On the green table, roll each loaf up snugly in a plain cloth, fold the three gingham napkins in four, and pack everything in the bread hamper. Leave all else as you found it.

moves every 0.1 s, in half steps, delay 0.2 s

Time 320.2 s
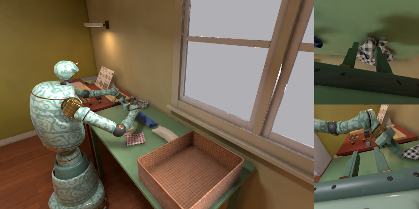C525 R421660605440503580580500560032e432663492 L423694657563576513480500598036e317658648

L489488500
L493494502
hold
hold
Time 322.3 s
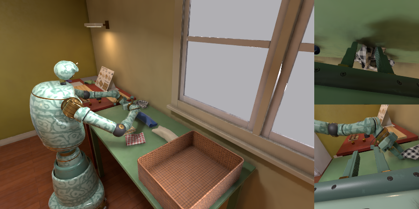C525 R421660605440503580580500560032e432663492 L426701661568573507490500599040e317660647

hold
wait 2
L497492500505498507500
L496484502509496517500
L494474500512496525500
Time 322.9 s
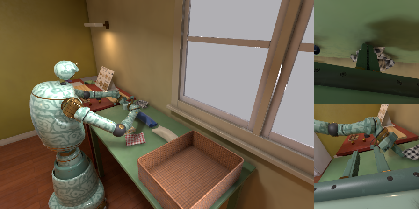C525 R421660605440503580580500560032e432663492 L426701661568573507490500599002e317660647

L493466499513496531500
L490458499516494533500
L489450498518494533500
L487444493517494532500
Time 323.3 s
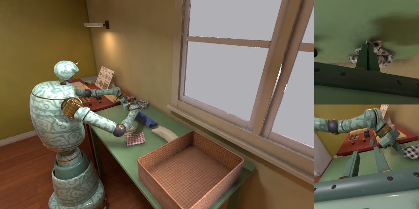C525 R421660605440503580580500560032e432663492 L425697662554583515488490599002e323655648

L486440492516494533500
L484436491514494532500
L485428489513496528500
L482416484508500521500
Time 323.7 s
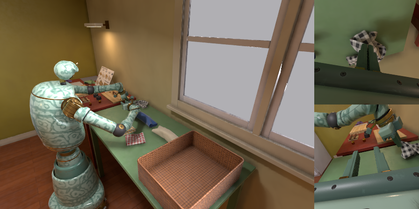C525 R421660605440503580580500560032e432663492 L422685661532590528488475596002e332646647

L478404480505502515500
L475402477503504511500
L475402477503504511500
L475402474503502511500
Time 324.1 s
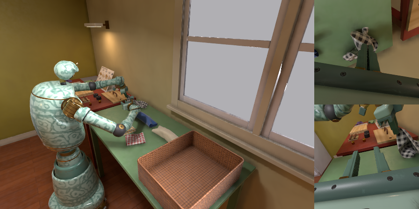C525 R421660605440503580580500560032e432663492 L419668658518592535492466594002e339635646

L475402474503502508500
L473402473500502503500
L472404471496502499500
L470406470494502492500
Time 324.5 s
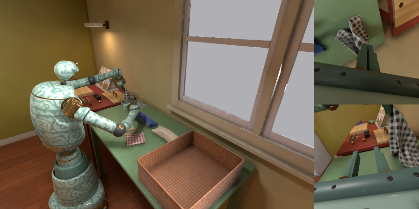C525 R421660605440503580580500560032e431663492 L413647653512592538497462593002e339620647

L469408469491500486500
L467408467489500482500
L467406467489500482500
L466408466489502482500
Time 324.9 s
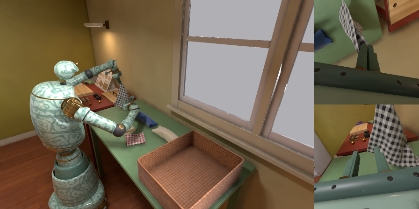C525 R421660605440503580580500560032e431663492 L407627647518592535496466594002e334604649

L469412466491502483500
L473432473492500488500
L482452481494500492500
L491476489497500494500
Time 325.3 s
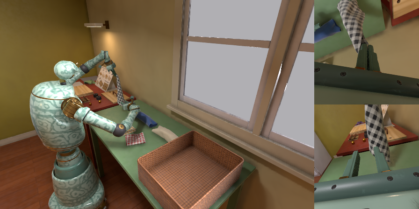C525 R421660605440503580580500560032e432663492 L400607640530591528493473596002e325593650

hold
hold
hold
hold
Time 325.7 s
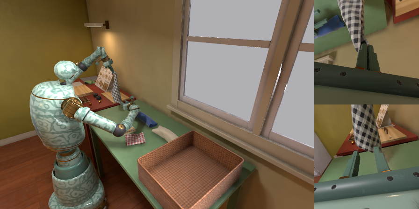C525 R421660605440503580580500560032e432663492 L398601637534590526491476597002e323589650

hold
hold
hold
hold
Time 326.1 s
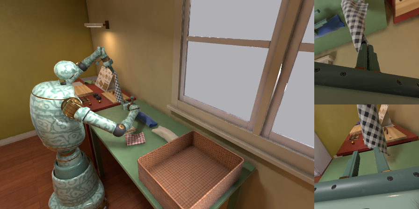C525 R421660605440503580580500560032e432663492 L398601637534590526491476597002e323589650

hold
hold
hold
hold
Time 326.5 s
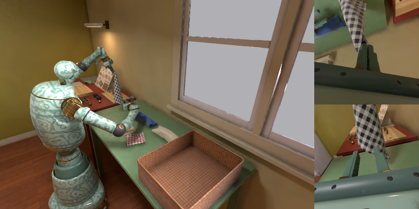C525 R421660605440503580580500560032e432663492 L398601637534590526491476597002e323589650

hold
hold
hold
hold
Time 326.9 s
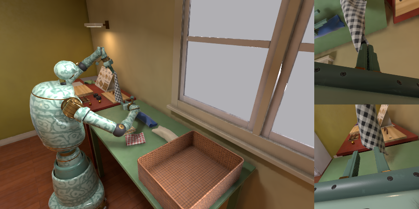C525 R421660605440503580580500560032e432663492 L398601637534590526491476597002e323589650

hold
hold
hold
hold
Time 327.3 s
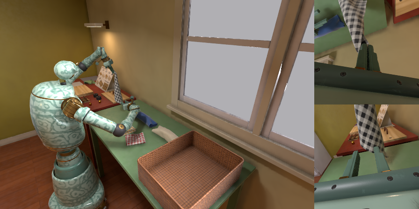C525 R421660605440503580580500560032e432663492 L398601637534590526491476597002e323589650

hold
hold
hold
hold
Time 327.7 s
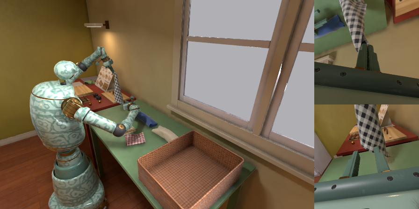C525 R421660605440503580580500560032e432663492 L398601637534590526491476597002e323589650

hold
hold
hold
hold
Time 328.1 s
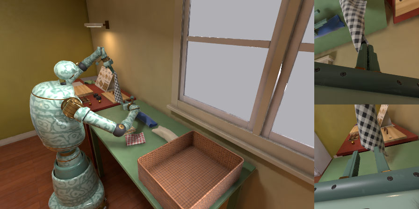C525 R421660605440503580580500560032e432663492 L398601637534590526491476597002e323589650

hold
hold
hold
hold
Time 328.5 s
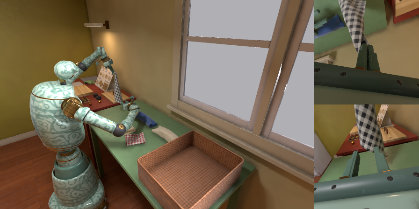C525 R421660605440503580580500560032e432663492 L398601637534590526491476597002e323589650

hold
hold
hold
L499498499496492499500
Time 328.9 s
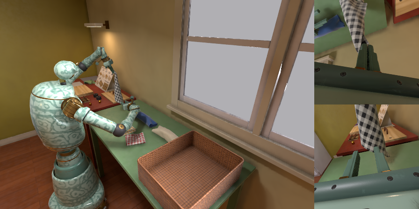C525 R421660605440503580580500560032e432663492 L398601637534590526491476597002e323589650

L499498499491484498500
L498500496488476495500
L498500496484470494500
L498500496483468492500
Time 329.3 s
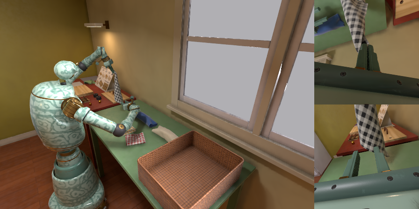C525 R421660605440503580580500560032e432663492 L398601637533591525485479597002e322588649

L498500496483468492500
L498500496484468494500
L498500496484468494500
L498500496483470492500
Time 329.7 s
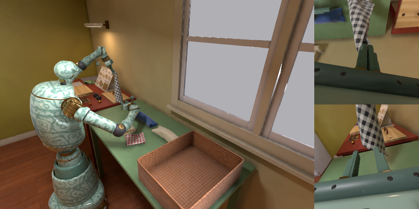C525 R421660605440503580580500560032e432663492 L398601636532592521463492592002e321586649

L497498497483470492500
L497498497483468495500
L497498497483470498500
L499500499483470498500
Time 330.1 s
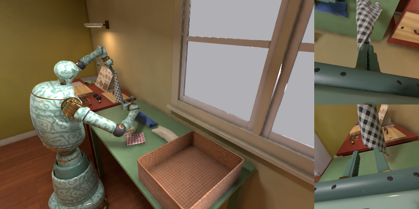C525 R421660605440503580580500560032e432663492 L397602636532593517442505581002e319584649

L499500499482468499500
L497498497480468501500
L497498497480470501500
L497498497482470499500
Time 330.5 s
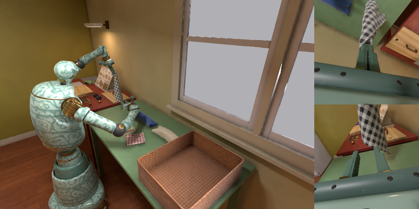C525 R421660605440503580580500560032e432663492 L397602636530595512425516564002e318582648

L499498499482470499500
L499498499480470501500
L499498499480470501500
L497500497483470501500
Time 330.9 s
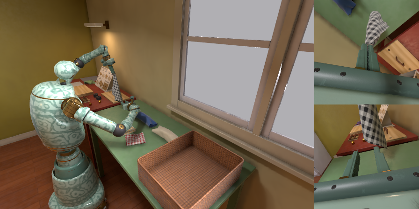C525 R421660605440503580580500560032e432663492 L397602635527596505412523542002e318580647

L496498499483470501500
L497498500482468499500e497502503
L499498499480468501500
L499500499480470501500
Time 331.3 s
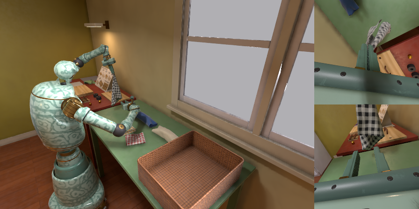C525 R421660605440503580580500560032e432663492 L397601635526596497405526517002e317578646

L499498499482470499500
L499498499482470499500
L499498499480470501500
L499498499480468501500
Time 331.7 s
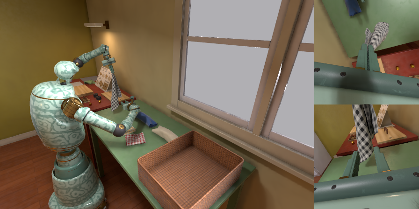C525 R421660605440503580580500560032e432663492 L397601635527596490404527491002e315579647

L499498499483470501500
L497498497486478501500
L497498497489484500500
hold
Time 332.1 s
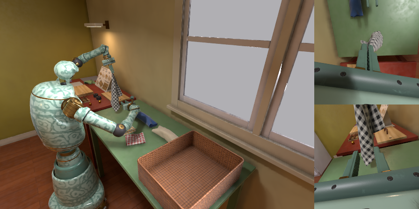C525 R421660605440503580580500560032e432663492 L397601635530594483409523466002e313579647

hold
hold
hold
hold
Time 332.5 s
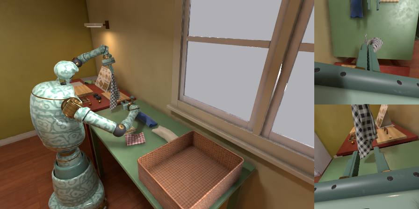C525 R421660605440503580580500560032e432663492 L396601635531593480412521458002e312579648

hold
hold
hold
hold
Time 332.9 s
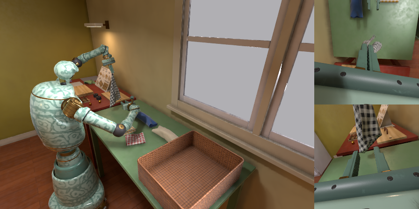C525 R421660605440503580580500560032e432663492 L396601635531593480412521458002e312579648

L500498500500498500500
hold
hold
hold
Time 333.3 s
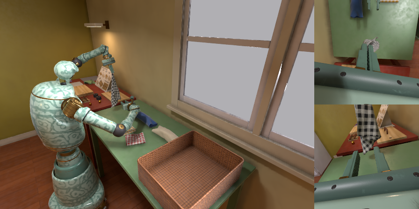C525 R421660605440503580580500560032e432663492 L396601635531593480412521458002e312579648

hold
hold
hold
hold
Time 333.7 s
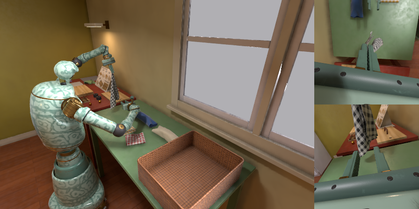C525 R421660605440503580580500560032e432663492 L397601635531593480412521458002e313579648

hold
hold
hold
hold
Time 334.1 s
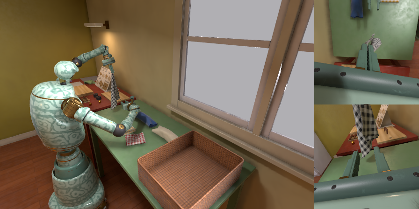C525 R421660605440503580580500560032e432663492 L397601635531593480412521458002e313579648

hold
hold
hold
hold
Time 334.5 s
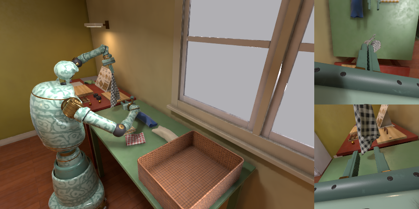C525 R421660605440503580580500560032e432663492 L397601635531593480412521458002e313579648

hold
hold
hold
hold
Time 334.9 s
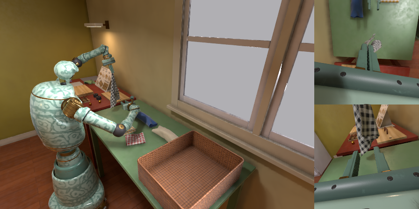C525 R421660605440503580580500560032e432663492 L397601635531593480412521458002e313579648

hold
hold
hold
hold
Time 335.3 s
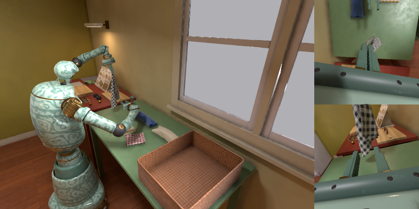C525 R421660605440503580580500560032e432663492 L397601635531593480412521458002e313579648

hold
hold
hold
hold
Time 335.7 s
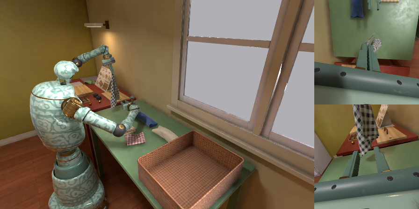C525 R421660605440503580580500560032e432663492 L397601635531593480412521458002e313579648

hold
hold
hold
hold
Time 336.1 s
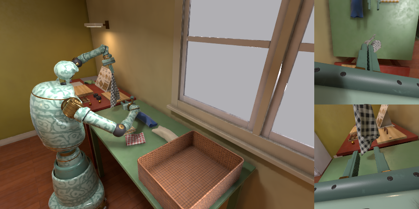C525 R421660605440503580580500560032e432663492 L397601635531593480412521458002e313579648

hold
hold
hold
hold
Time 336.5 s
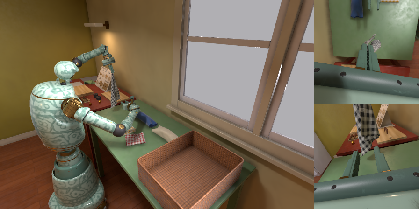C525 R421660605440503580580500560032e432663492 L397601635531593480412521458002e313579648

hold
hold
hold
hold
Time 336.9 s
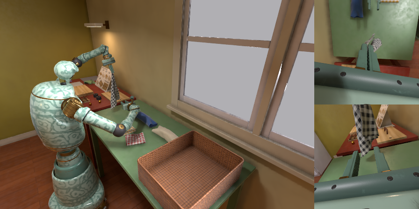C525 R421660605440503580580500560032e432663492 L397601635531593480412521458002e313579648

hold
hold
hold
hold
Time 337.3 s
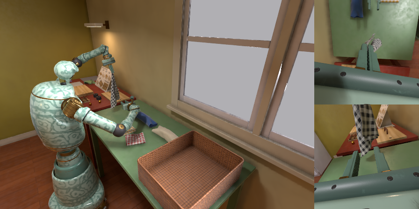C525 R421660605440503580580500560032e432663492 L397601635531593480412521458002e313579648

hold
hold
hold
hold
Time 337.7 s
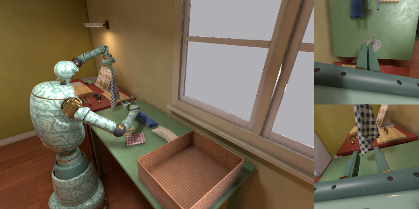C525 R421660605440503580580500560032e432663492 L397601635531593480412521458002e313579648

hold
hold
R489498506500508500500
R475496515500518500497
R463496520499526499500e495506479
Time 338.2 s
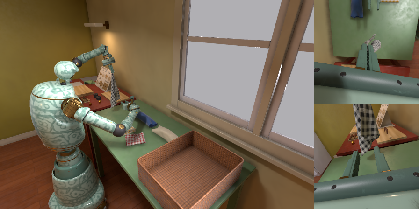C525 R421660605440503580580500560032e432663492 L397601635531593480412521458002e313579648

R457494523499532499500e501498482
R456494525501534499500e511484488
R459494524503532500500e533446503
R458488522501522501500
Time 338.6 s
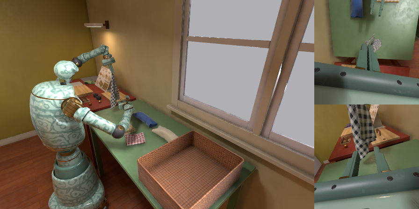C525 R414659609455505589589500545032e431664488 L397601635531593480412521458002e312578648

R474490511501516501500
R486498506500516500500
R490502507500516500500
R486500509499516499500
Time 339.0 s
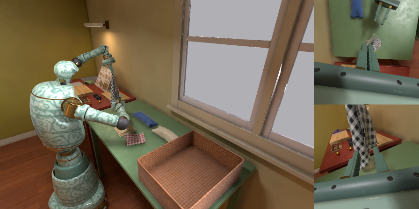C525 R405657614472503596596500528029e440645492 L396601635531593480412521458002e312578648

R482498511499516499500
R482498511499514499500
R488500508500510500500e498488523
R496500502500504500500
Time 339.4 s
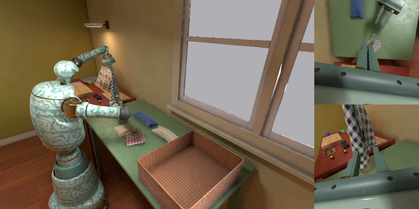C525 R402658616483503599599500517029e442634500 L397601635531593480412521458002e313578648

hold
hold
hold
hold
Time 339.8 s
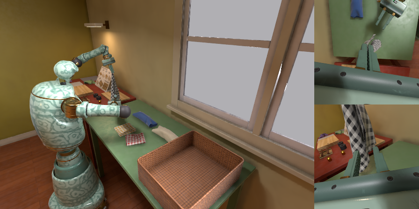C525 R401658617488504599599500512029e442633503 L397601635531593480412521458002e312578648

hold
hold
hold
hold
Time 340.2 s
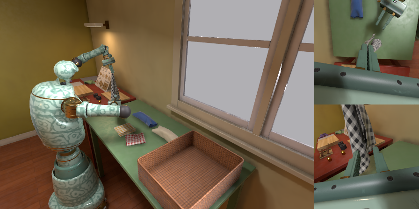C525 R401658617487504599599500513029e442633503 L397601635531593480412521458002e312578648

R498500509
R497500521
R496500531
R496502537
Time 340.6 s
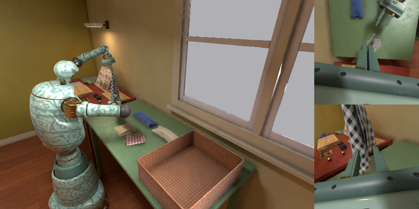C525 R401658618487504599599500513029e442633504 L397601635531593480412521458002e312578648

R496502537
R496502537
R497500530
R497500519
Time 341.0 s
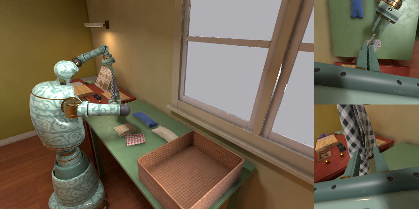C525 R400658626487504599599500513029e440634510 L397601635531593480412521458002e312578648

R499500507
hold
hold
hold
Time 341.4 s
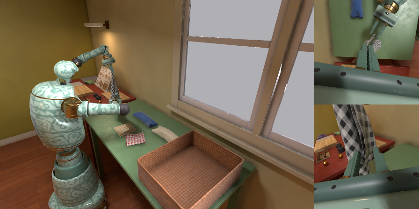C525 R400658630487504599599500513029e438634514 L397601635531593480412521458002e312578648

hold
hold
hold
hold
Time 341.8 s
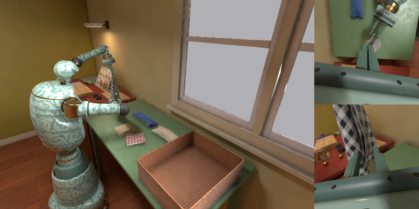C525 R400658630487504599599500513029e438634514 L397601635531593480412521458002e312578648

R499500499500500500490
hold
R500500500
R500498500
R500498500500500500491
hold
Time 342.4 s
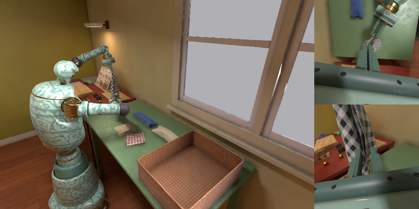C525 R400659630488504599599500512019e438635514 L397601635531593480412521458002e312578648

hold
hold
R497500500500500500490
hold
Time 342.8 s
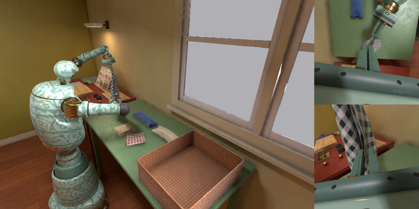C525 R400658630487504599599500513010e438634514 L397601635531593480412521458002e312578648

hold
R500498500
hold
hold
